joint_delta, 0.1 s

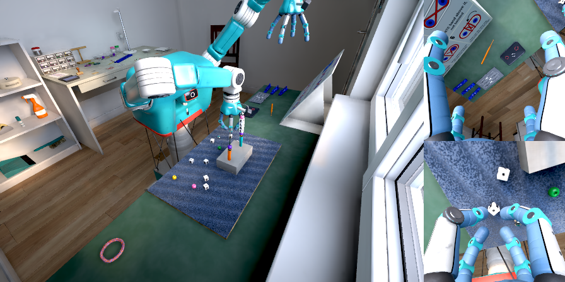R joints 124 49 -94 109 -66 74 51, 424 -90 63, 0 0 -100, -88 -48 0, 25, tips 0 -19 123, 19 0 123, 0 19 123, -19 0 123. L joints 149 35 -117 35 -37 115 -62, 522 162 368, 0 0 -100, 0 -100 0, 126, tips 0 73 123, 73 0 123, 0 -73 123, -73 0 123. Torso joints 202. Base. Camera 767 -691 514, -48 64 -60, 82 57 -5

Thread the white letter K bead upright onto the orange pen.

R479487486510472475523499t500500500i500500500m500499500r500500500 L500500500501500500500500
